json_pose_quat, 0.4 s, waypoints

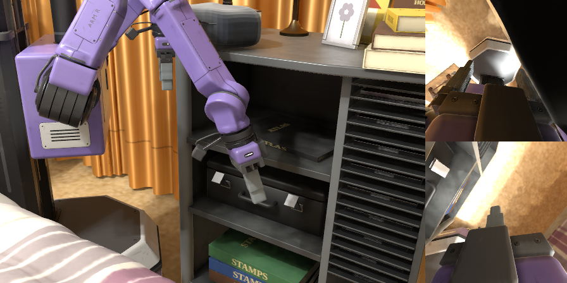R 452 -360 522, 30 -18 -94, 2 -98 19, 0. L 292 31 681, 0 0 -100, 0 -100 0, 94. Camera 216 -1129 964, 16 91 -37, 98 -17 1
{"right": {"position": [0.452, -0.360, 0.522], "rotation": [0.093, 0.984, 0.024, 0.151], "gripper": 0.000}, "left": {"position": [0.292, 0.031, 0.681], "rotation": [0.000, 1.000, 0.000, 0.000], "gripper": 0.094}}

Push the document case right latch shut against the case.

{"right": {"position": [0.466, -0.349, 0.485], "rotation": [0.127, 0.942, 0.017, 0.309]}}
